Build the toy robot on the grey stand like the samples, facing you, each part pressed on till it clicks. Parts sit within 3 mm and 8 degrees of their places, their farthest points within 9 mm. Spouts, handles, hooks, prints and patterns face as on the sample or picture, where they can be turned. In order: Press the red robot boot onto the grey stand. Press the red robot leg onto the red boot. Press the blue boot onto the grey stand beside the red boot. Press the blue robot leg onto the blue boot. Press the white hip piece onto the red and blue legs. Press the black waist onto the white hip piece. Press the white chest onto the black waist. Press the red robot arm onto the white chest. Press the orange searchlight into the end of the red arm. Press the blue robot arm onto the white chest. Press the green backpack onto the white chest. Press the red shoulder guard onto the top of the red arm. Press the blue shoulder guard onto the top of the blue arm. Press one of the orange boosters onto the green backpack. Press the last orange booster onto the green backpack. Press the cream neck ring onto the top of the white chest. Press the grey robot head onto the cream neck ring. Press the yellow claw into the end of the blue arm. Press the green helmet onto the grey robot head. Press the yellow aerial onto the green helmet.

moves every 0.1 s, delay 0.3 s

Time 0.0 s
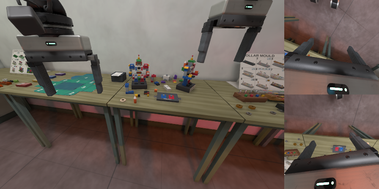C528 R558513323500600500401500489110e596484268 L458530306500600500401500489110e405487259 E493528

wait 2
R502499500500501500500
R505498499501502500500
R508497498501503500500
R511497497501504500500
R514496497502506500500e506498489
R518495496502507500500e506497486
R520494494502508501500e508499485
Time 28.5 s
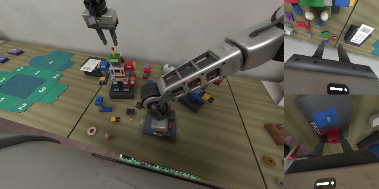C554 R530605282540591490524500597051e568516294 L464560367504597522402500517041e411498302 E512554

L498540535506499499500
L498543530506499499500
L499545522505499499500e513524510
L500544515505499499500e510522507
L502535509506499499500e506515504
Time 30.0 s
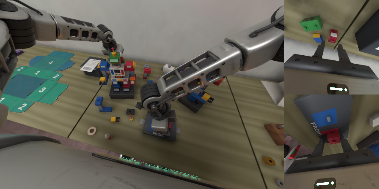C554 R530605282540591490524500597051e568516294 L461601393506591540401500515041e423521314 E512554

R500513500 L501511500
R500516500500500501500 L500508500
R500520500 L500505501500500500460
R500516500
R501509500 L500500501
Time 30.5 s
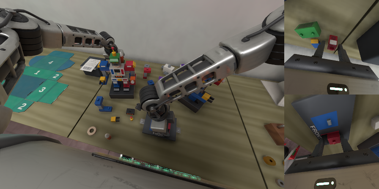C554 R530608282541591491524499597051e567518295 L461607393506591540401500515041e423526315 E512554

R501504500 L500494500
R500499500 L500485500
R500497500 L500474501
R500496500 L500470500
L500480500
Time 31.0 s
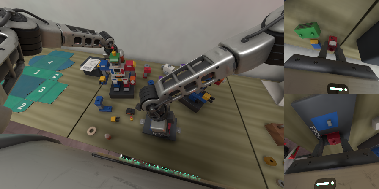C554 R530608282541591490524500597051e567518294 L461606393506591540401500515025e423526315 E512554

L501493500
L500500500
hold
hold
hold
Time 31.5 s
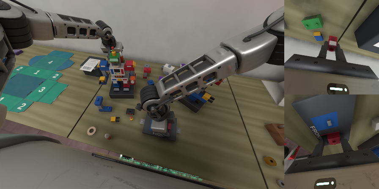C554 R529608282540591490524500597051e567518294 L461596393506591540401500515025e421521314 E512554

L500500499
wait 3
R500495500500500500510
R500495500500500500508
R500496500
hold
R500496500 L500495500
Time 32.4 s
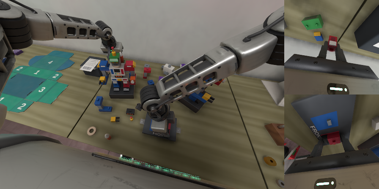C554 R530607282540591490524500597061e567518294 L461596393506591540401500515025e421521314 E512554

R500488500 L501484499
R500482505501503501500 L502471497500501500500
R500480513501509504500 L504460494
R500484525502514506488e518489494 L506454490
R501491537503516506500 L509454486
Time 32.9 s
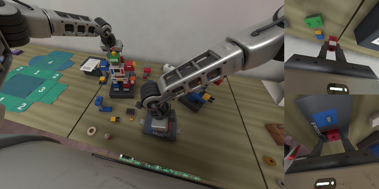C554 R530603282540591490525500597059e568516294 L461592392506591540401500515025e420520313 E512554

R501498545503516506500 L512459481499501500500
R501502548503516507500 L515464476
R499503549504516507500 L519468470e495478490
R495503548505516506500 L521472466500501500500e496478490
R491503548505515505500 L523479463
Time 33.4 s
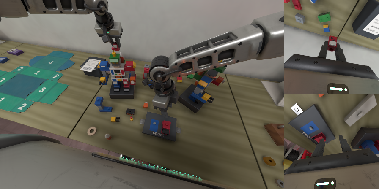C554 R530598297528595486547500588047e577513291 L465571386507591540401500517025e416509309 E512554

R488503548505515505500 L524485461
R485503547506516505500 L526489459
R481502546507516505500 L527492458500501500500
R479503545507516505500 L527495458
R478505544507516504500 L527499458499501500500e511487498
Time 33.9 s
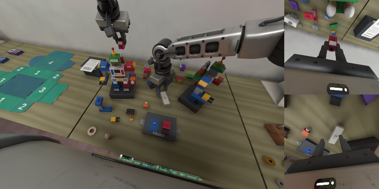C554 R526600326512599487573500568047e575519293 L478557365507591540402500518025e414498304 E512554

R481507537507516503500 L527502458499501500500e514487499
R486509526506515503500 L527503458e517488501
R492509515505511502500 L527504458e520488502
R497505506503505501500 L527506458499501500500e524488502
L527508458
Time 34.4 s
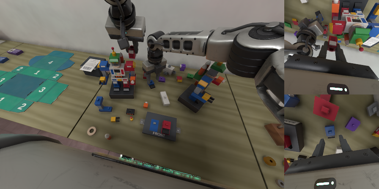C554 R516602348502600497590500543047e560527296 L492555342507591540402500519025e419491303 E512554

L527509458500501499500
L526511458500501499500
L526513459
L525516460499501500500
L525518460e545496498
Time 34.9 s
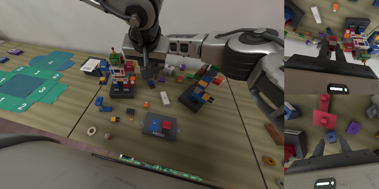C554 R515604351500600500593500537047e557529296 L506559322508591540402500520025e433485304 E512554

L524521462500501500500
L523525464
L521530467500501499500
L518534472
L514538478499501500500
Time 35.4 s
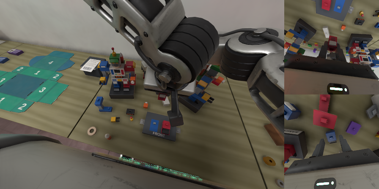C554 R515604351500600500593500537047e557529296 L519568300508591540402500522025e456483304 E512554

L510542484
L506538490500501500500
L503529495e514527506
L501518499500501500500e504522508
Le500510505
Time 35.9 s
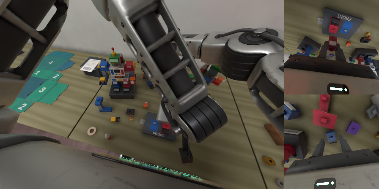C554 R515605351500600500593500537047e557529296 L528590286509592539403500523025e479493302 E512554

hold
hold
hold
hold
hold
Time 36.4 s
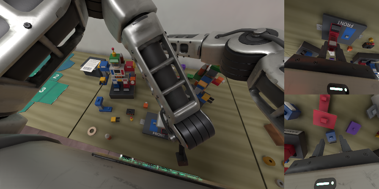C554 R515605351500600500593500537047e557529296 L529596285510591539403500524025e483502304 E512554

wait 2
R500502500 L498500500500501499500
R499505500
R499507500 L498501500500501500500
R500507500 L500502500
R501509500 L500505500e500507503
R501512500 L500509500e500513505
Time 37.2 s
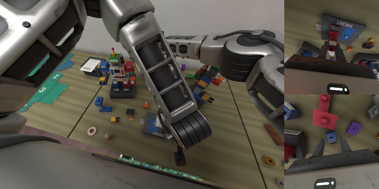C554 R514606350500600500593500537047e557530296 L528596285511591539403501525025e483502305 E512554

R500512500 L500512500e500516506
R500509500500501500500 L500513500e501517505
R500505500 L500515500e501518505
R500504500500500500460 L500519500e501520505
R500502501500500500460 L500516500e500514504
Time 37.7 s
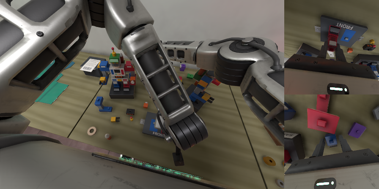C554 R515611351500600500593500537047e556533296 L528599285511591540403500526025e483506306 E512554

R501500501500500500465 L499510500
R501493501 L499505500
R501484501 L500500500
R500474501 L500498500
R500471500 L500497500
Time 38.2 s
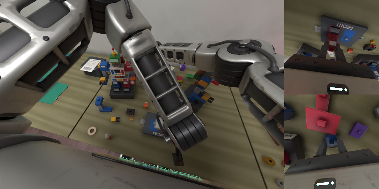C554 R515612350501600500593499536031e555534296 L528599285511591540403500526025e482509308 E512554

R500480500
hold
hold
hold
hold
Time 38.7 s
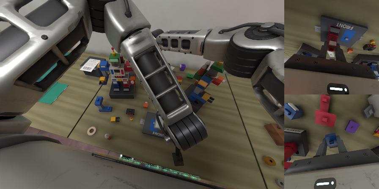C554 R515601351500600501593499536031e558527296 L528599285511591540403500526025e482509308 E512554

hold
R500501499
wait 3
L500497500499500500510
L500497500499500500508
L499498499
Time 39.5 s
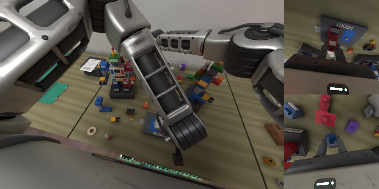C554 R515601350501600501593499536031e558527296 L528599285511591540403500526025e482509308 E512554

hold
R500500500500501501500 L500496499
R500500500500504501500 L500488500
R500500500500506500500 L497480502500497500500
R500500500500506500500 L492476504500492500500
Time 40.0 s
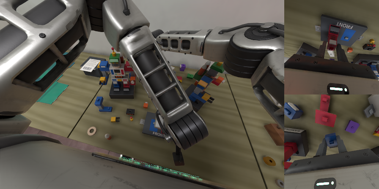C554 R515601350501600501593499536031e558527296 L528598285511591539403501526033e481508308 E512554

R500500495500506500500 L485478507500488501514
R500500487500506500500 L477484511500484501500
R500500479500507500500 L472489513500482500500
R500500473499507500500 L470493514500482500500
R501499471499506500500e517485497 L469495514500483500500
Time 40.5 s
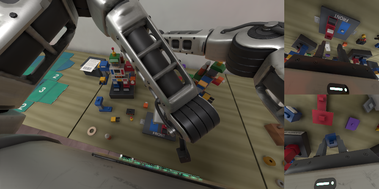C554 R515601349500600501597500526031e559527296 L523587287505591540401500513046e476502309 E512554

R501500471499506500500 L469495515500482500500
R500500471500506500500 L468495514500482500500
R500500471500506500500 L468495513500482501500
R500500471499506500500 L468495512500482501500
R501500471499506500500 L468496511500483500500
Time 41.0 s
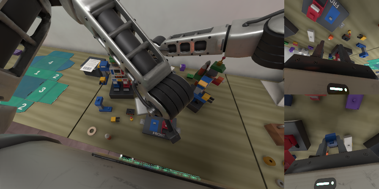C554 R515601334500600500599500514031e568520294 L507584295492592539402501479047e462499312 E512554

R500500471500506500500 L468496510500483500500e472494498
R500499471500507500500 L468495508501482500500
R500500471499507500500 L467495507500482501500
R501500472499506500500 L467495506500482501500
R501500471500506500500 L467495505500482500500
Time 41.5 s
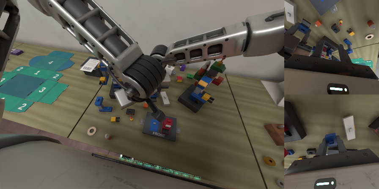C554 R515601318500600501600500503031e574515292 L489581301480592534414500448047e446497312 E512554

R501500470500506500500 L467495503500483500500
R500500471500506500500 L466496502500483500500
R500501472499506500500e498491498 L466496501500482500500
R501501471499507500500e497491498 L466495501500482501500
R500503471500507500500e497496500 L467495500500482501500e467500484
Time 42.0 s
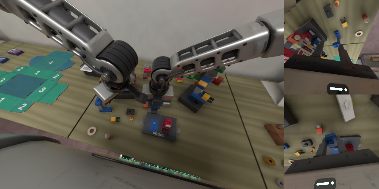C554 R515601303500600501600500491031e577510291 L471579303469592526436500423047e429496310 E512554

R500507476500506500500 L467496500500482500500e467501481
R500511484500506500500 L467497500500483500500e466507480
R500510491500505500500 L470500500500483500500e471510482
L477505499500484501500e478513489
L486506499500488501500e487513495
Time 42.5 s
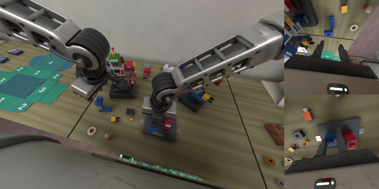C554 R516603289500600500598500480031e576508290 L455576304463592515462500407047e409497301 E512554

L494503500
hold
L500500500500500500500
L500500500
hold
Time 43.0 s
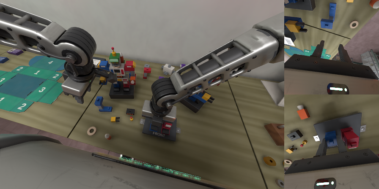C554 R516605287500600500597500476031e575509291 L444578303460591506485500401047e399503295 E512554

R500501500
R500503501499500499500
R499505501
R500507500
R500510500
R500513500
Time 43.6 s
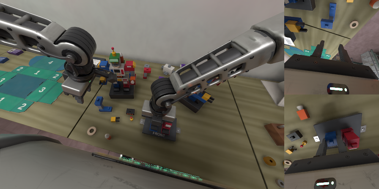C554 R516606287501600500597499475031e575509291 L444578303460591506485500401047e399503295 E512554

R500514500
R500520500500500500500 L500501501
hold
R500514500
R500501501
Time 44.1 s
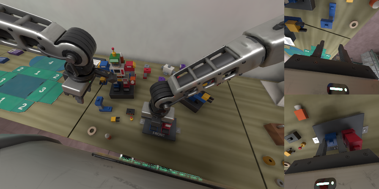C554 R515609288501600500597499476031e573512293 L444578303460591506485500401047e399503296 E512554

R500501501500500500500
hold
hold
hold
hold
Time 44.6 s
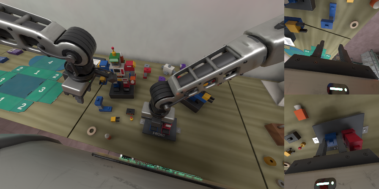C554 R516608287501600500597499476031e574511292 L445578303460591506485500401047e399503296 E512554

R500500502499500500500
R500499502
R500498502
hold
hold
R499498502499500500510
R500498502499500500508
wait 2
R499495499 L500500499500496500500
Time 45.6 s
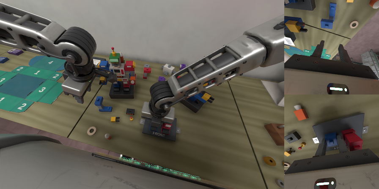C554 R515608288501600500597499475041e574511292 L445578303460591506485500401047e399503295 E512554

R499486499500500501500 L500500499500489500500
R501474502502501501500 L500500499500483500500
R502462507504503499500 L500500498500481500500
R504458515506505498540 L500500498500482500500
R507461527507506498500e507472487 L500501498500482500500
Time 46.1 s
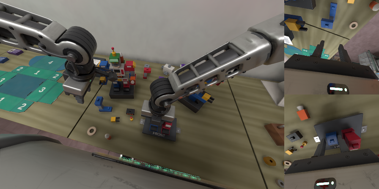C554 R515605287500600500597500475039e575510291 L445578303460592503493500400047e399503296 E512554

R510468536508506497500 L500495499500482500500
R512473542509506497500 L500485500500484500500
R513477544509506496500 L498477504500484500500
R515479546509506496500 L496473511500483500500e494492490
R517480545509506496500 L493476518500482500500e495492491
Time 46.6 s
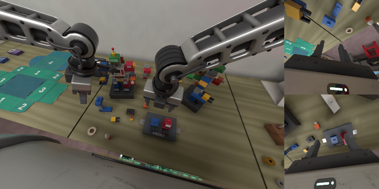C554 R518585299504599511594500467079e579496285 L444577302461591489527500404047e399504296 E512554

R521479543509506496500 L490484525500482500500
R525479540508506496500 L489492529500482500500
R529479538508505496500 L488499531499482500500
R534479534509505495500 L488504532500482501500
R537479530509506495500 L489507531500482501500
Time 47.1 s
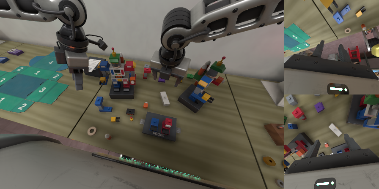C554 R527573322513596526590500457079e581492282 L442565310467592477556500417047e396501292 E512554

R539479526508506495500e511492489 L489509531501482500500
R542480524508506495500e511492488 L490511531501482500500
R542480523508506495500 L492512531500482500500
R542482521508506495500 L495513531500482500500
R537487518507506495500 L499514532501482501500
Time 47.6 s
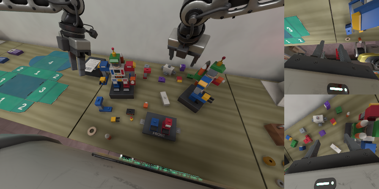C554 R543563339523590537586500448079e586489278 L436567325475591467579499439047e398503295 E512554

R526496513507505495500 L504514532501482501500
R515501508505504496500 L510515530501482500500e524508519
R506501503502502498500 L515516527500482500500
L520516524500482500500
L526516521501482500500
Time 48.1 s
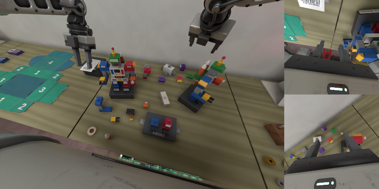C554 R566554350536581547579500438079e591487273 L434574344489591460596500473047e407508304 E512554

L530514517501482500500
L532513513501482500500
L533512511501482500500
L534512509500482500500
L535511507500482500500
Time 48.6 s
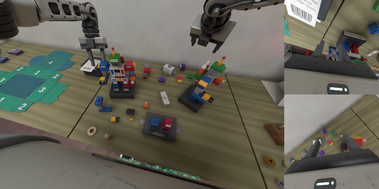C554 R567554351539579548578500437079e591487274 L444582355501591459600500503047e421515313 E512554

L536511506500481500500
L535511506500481500500
L535511507501482500500
L535512507501482499500
L534512507500482499500
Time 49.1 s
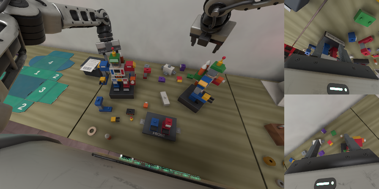C554 R567554351539579548578500437079e591488274 L465589360516591462592500540047e430520316 E512554

L529514506500482500500
L521515505500484500500
L512511503500488500500
L505505501
hold
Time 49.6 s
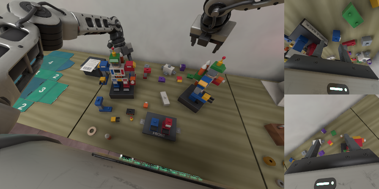C554 R567555351539579548578500437079e591487274 L483596364528591470573500569047e438525318 E512554

hold
hold
R500493500e501500500 L500505500500499500500e502499500
R500485499501501499500e498493496 L500511500
R500482499e497490495 L501514500
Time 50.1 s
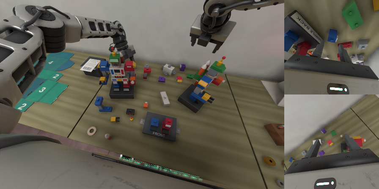C554 R567554351539579548578500437079e591488274 L486599365531591473565500576047e438526318 E512554

R499484500500500500500e498493495 L500515500501500500500
R500491500 L500513500
R500496500 L500510500
L500506500
R500500500
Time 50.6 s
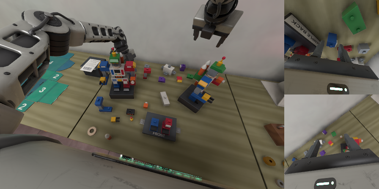C554 R567547351539579548577500437079e591485272 L486605365531591474564500577047e440528318 E512554

L500501500
hold
L500500500500500500460
L500500500500500500460
L500500500500500500469
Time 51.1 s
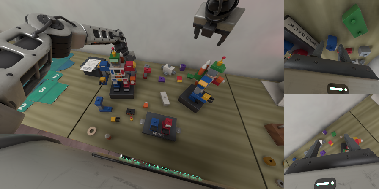C554 R567547351539579548577500437079e590484272 L486607365531591474564500577047e440530318 E512554

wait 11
L499495500500502501500
L499485500502505502500
L500471499504510503500
L501458497505514505500
L504452493505516506500
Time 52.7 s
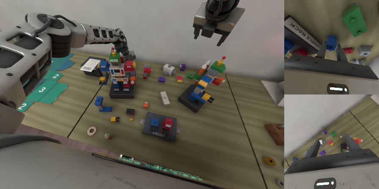C554 R567547351539579548577500437079e591484272 L486606365530592474566500575031e440530318 E512554

L509452489506517506500e499468496
L515458484507518505500
L521465478507517504500
L527475471507517504500
L531486467508517503500
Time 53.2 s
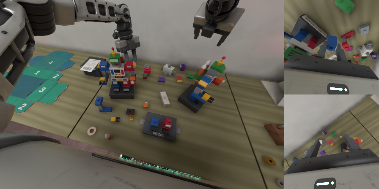C554 R567547351539579548577500437079e590485272 L489583361514597478584500554031e439514317 E512554

L532495466508517502500
L531499465507518502500
L525500469508518502500
L517500476508517501500
L509500486506523500500
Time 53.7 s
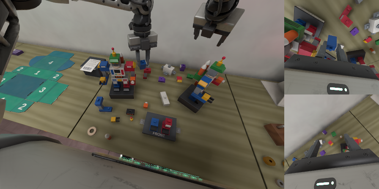C554 R567547351539579548577500437079e591484272 L504574345503599490597500524031e442501314 E512554

L503500495503533500500
L500500499501540500500
L500501500500543500500
L500501500500543500500
L500500501500543500500e498505502
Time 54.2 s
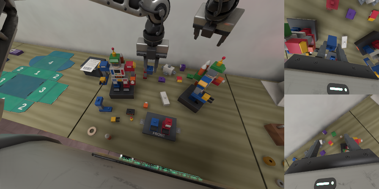C554 R567547351539579548577500437079e590484272 L510574336500600500597500476031e446497313 E512554

L502500495498538502500
L505500485497527505500
L509500472496520507500
L511500460496518507500
L509500453497517508500
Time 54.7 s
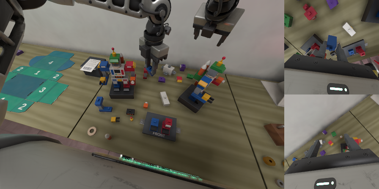C554 R567547351539579548577500437079e591484272 L511574334498600499555500417031e445501314 E512554

L506500450497517508500
L503502450497517508500
L500505450498517508500
L498511453499517509500e527496493
L498520457499517509500e531502493
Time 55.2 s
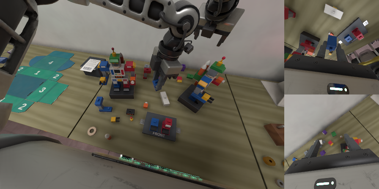C554 R567547351539579548577500437079e590484272 L515574311483598496524500403031e454499313 E512554

L498529465499517508500e533511495
L498537476500517508500e533518496
L499536487501515507500e531519495
L499529495501513506500
L500517500500509504500
